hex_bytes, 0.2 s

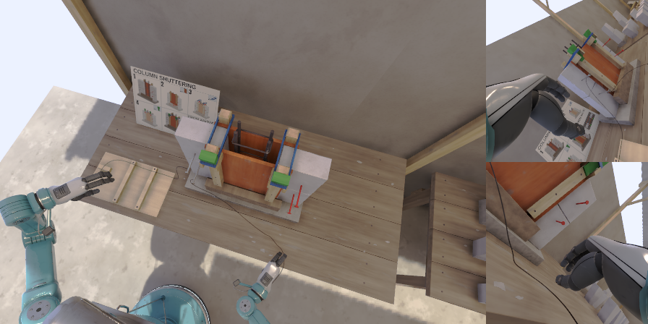R 168 1114 12, 51 70 49, 41 -71 58, 19, tips 15 30 124, 21 64 125, 4 65 126. L -446 840 236, 41 82 40, -74 55 -37, 66, tips 15 -6 125, 21 -87 126, 4 -87 126. Base. Camera 1203, 2 93 36, 100 -2 0

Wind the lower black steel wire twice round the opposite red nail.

86578591C85E68C8C6D8B8008008008007F38018007F27F98008008008008008004F9800800800800800800800800800800800800
